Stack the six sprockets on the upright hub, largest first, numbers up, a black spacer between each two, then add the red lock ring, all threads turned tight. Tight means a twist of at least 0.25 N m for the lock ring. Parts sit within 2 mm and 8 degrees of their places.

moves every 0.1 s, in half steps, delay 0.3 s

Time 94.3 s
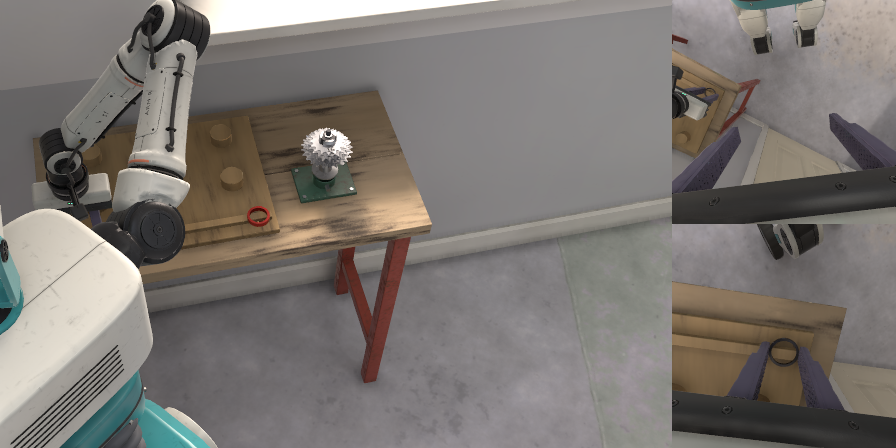C553 R409843490500600500403500475042e458720504 L358753441500600500439500421128e340690369

R540422518499508498500
R551436521501510498500e604514470
R556448524501512498500e601530468
R561460525499514498500e581512462
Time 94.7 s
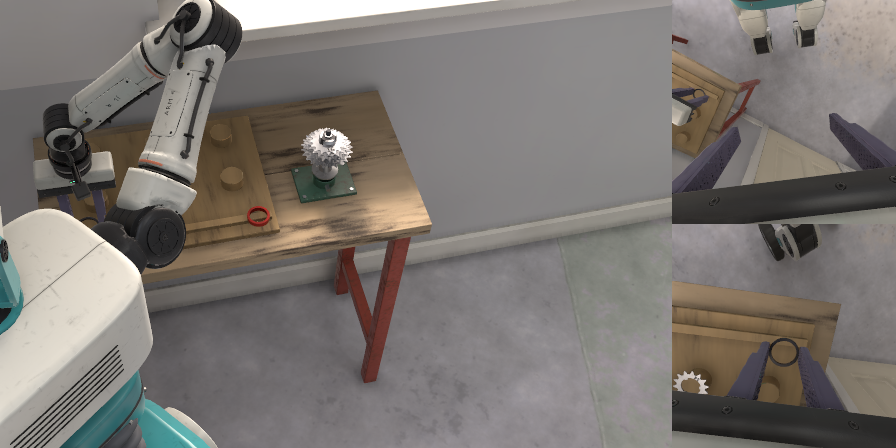C553 R413828492499600500403499477042e470716500 L358753441500600500439500421128e340690369

R563466526499514498500e559478451
R572466530501516498500e545454438
R587468537501520498500e542448426
R594470543499524498500e539454423
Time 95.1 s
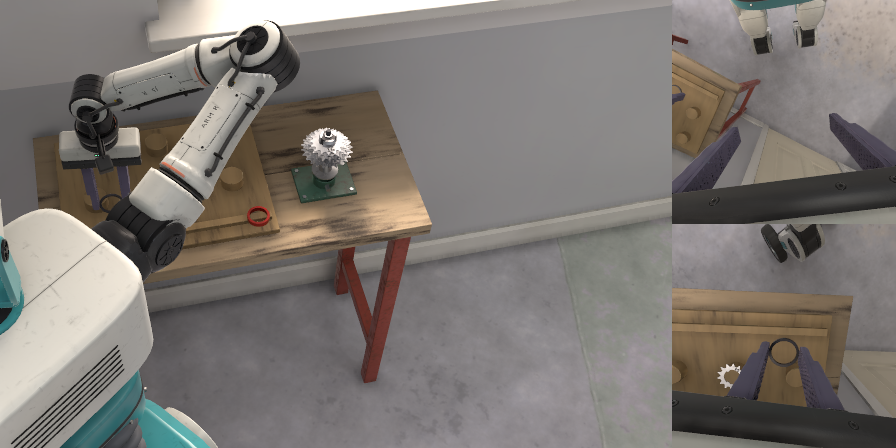C553 R425817497499600500401498486042e492719492 L358753441500600500439500421128e340690369

R597474544499526498500e533464429
R599478544499526498500
R599482544499526498500
R599486544499526498500
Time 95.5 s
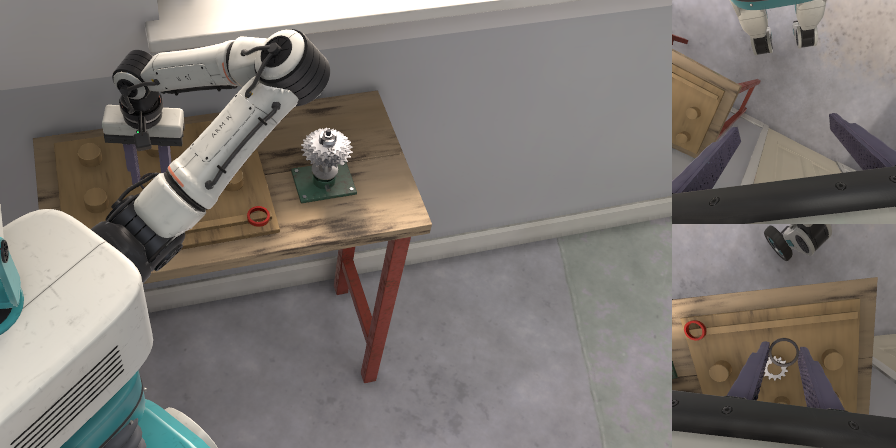C553 R444810506499600500400499502042e502709476 L358753441500600500439500421128e340691369

R599488544501526498500
R599490544501526498500
R599492544501526498500
R599496544499524498500
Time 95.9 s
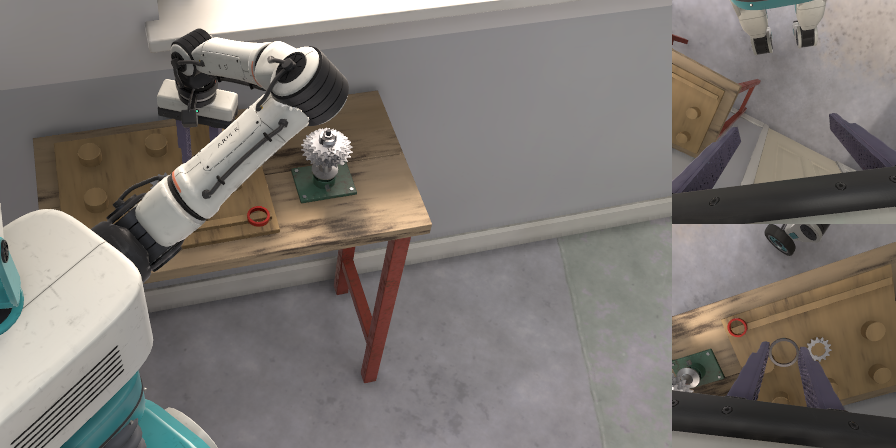C553 R465807515499600500402499522042e508706464 L358753441500600500439500421128e340691369

R599496544499522498500
R599498544499520498500
R599498544501518498500
R599498544501516498500
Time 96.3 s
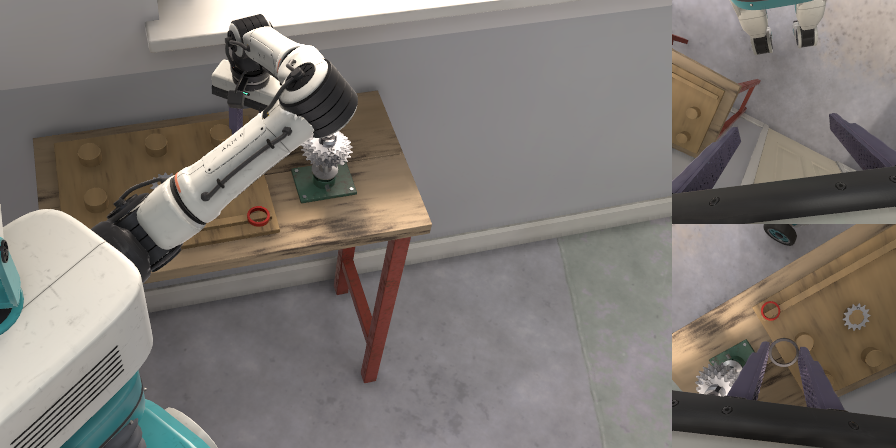C553 R490805526499600500409499542042e512708460 L358753441500600500439500421128e340691369

R597500544501512498500
R585508539
R564518528501502498500
R538526519
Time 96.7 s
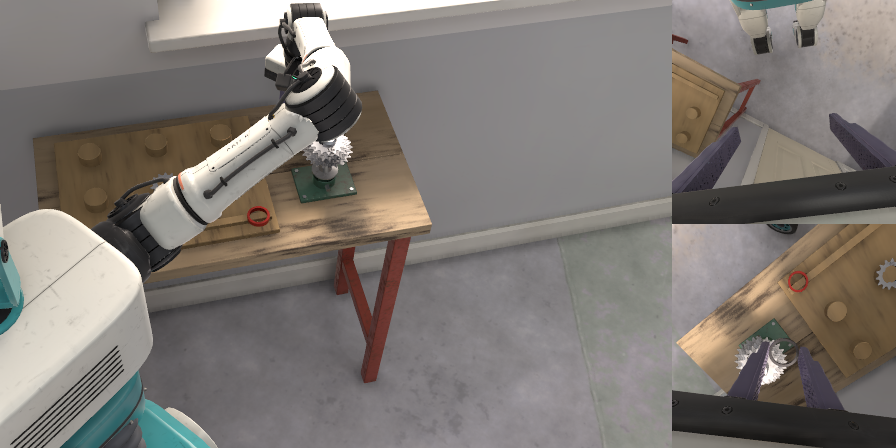C553 R512805536499600500415499553042e514714464 L358753441500600500439500421128e340691369

R515530508
R503524503
hold
hold
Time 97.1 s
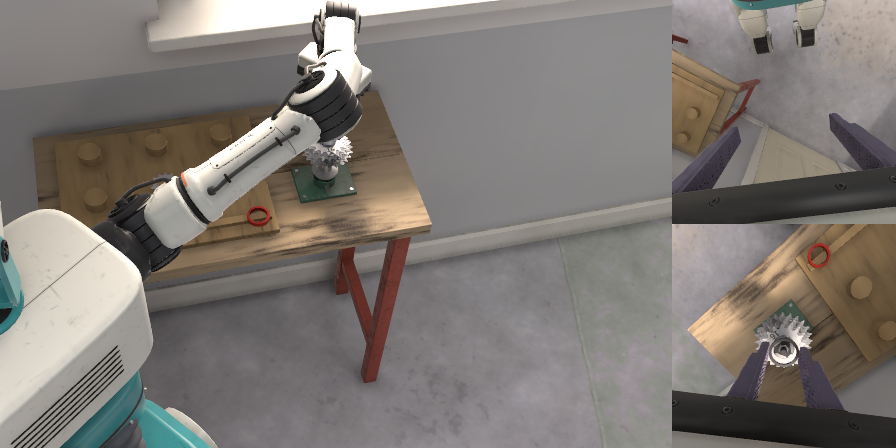C553 R522809540500600500416500554042e514719468 L358753441500600500439500421128e340691369

hold
R498504499
R498506499
R500506500
hold
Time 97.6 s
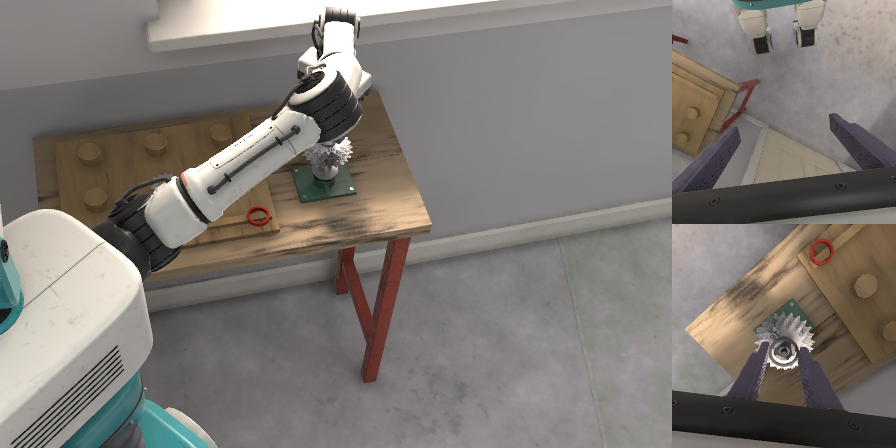C553 R522811540500600500415500553042e515720469 L358753441500600500439500421128e340691369

R500502500
R499502498
R499506498
R500506500
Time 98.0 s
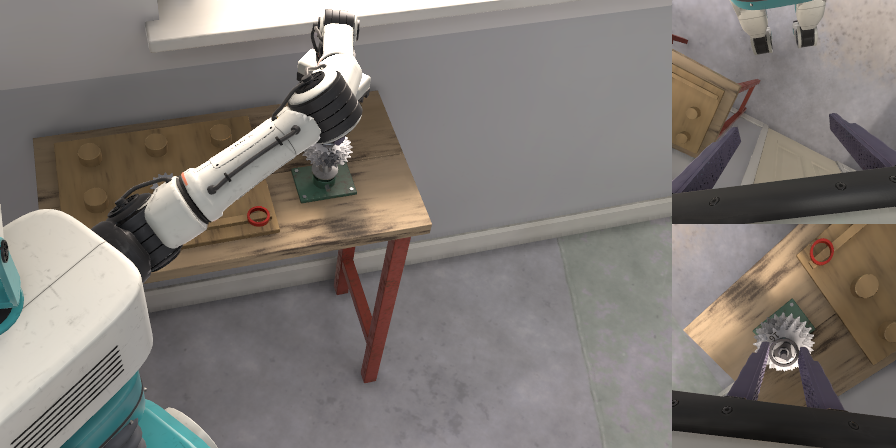C553 R522812540500600500415500553042e515720469 L358753441500600500439500421128e340691369

R501504502
hold
hold
hold
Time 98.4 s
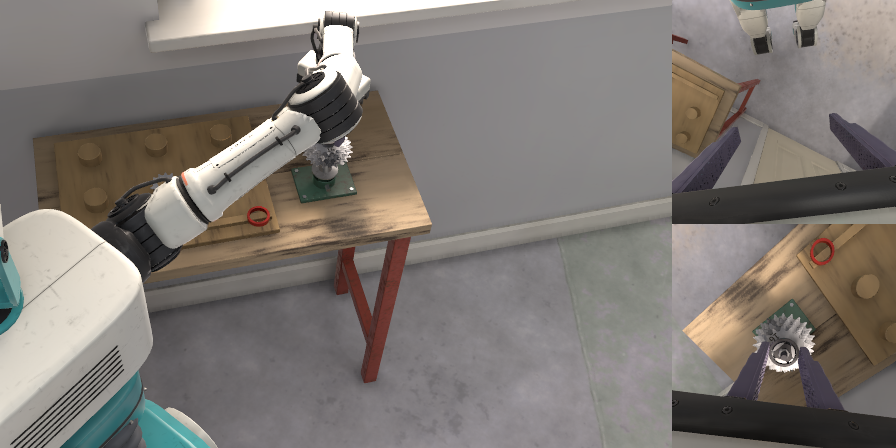C553 R521813540500600500415500553042e515720469 L358753441500600500439500421128e340691369

R500508500
R500514500
R500514500
R500508500500500500510
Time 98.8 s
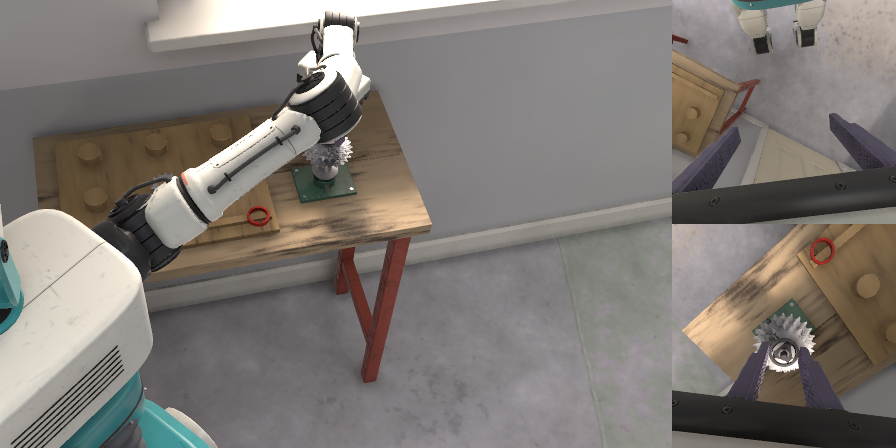C553 R522814540500600500415500553042e515720469 L358753441500600500439500421128e340691369

R500504500
hold
hold
hold
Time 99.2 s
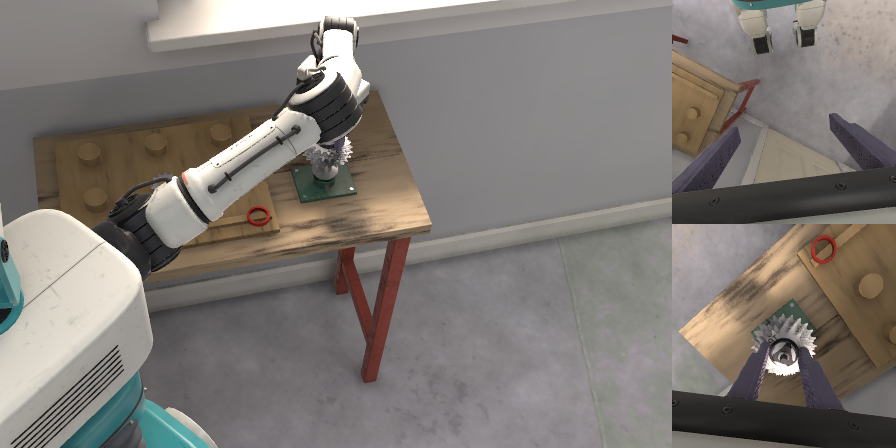C553 R522816540500600500415500553042e515721470 L358753441500600500439500421128e340691369

hold
R500486500
R500470500
R498458499
R489454497500500500529
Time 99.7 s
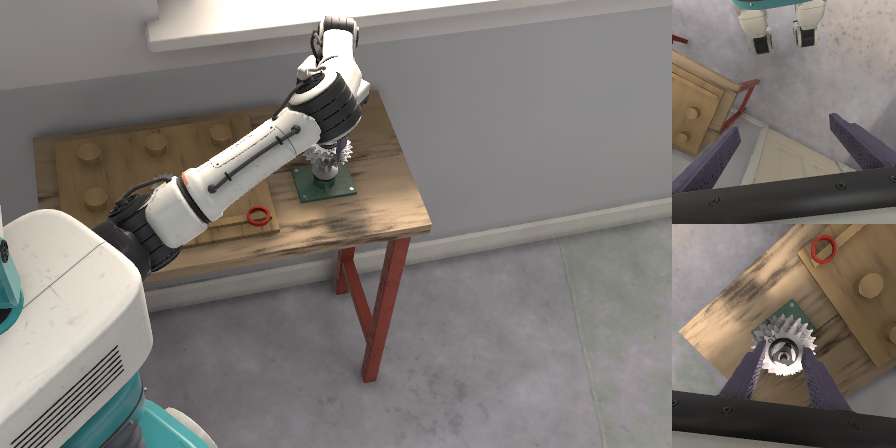C553 R522816540500600500415500553052e515721470 L358753441500600500439500421128e340691369

R465464495500502500500
R439480490498506501500
R418492487500512500500
R405498484501516502500
